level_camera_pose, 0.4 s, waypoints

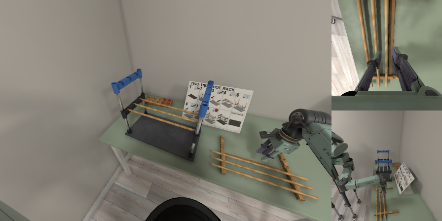R 483 513 277, -4 100 2, 34 0 94, 28. Base. Camera 626, 0 64 77, 100 0 0
R621628319496600502534500594028 B500500500

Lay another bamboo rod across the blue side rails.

R621650319480598507534500594028
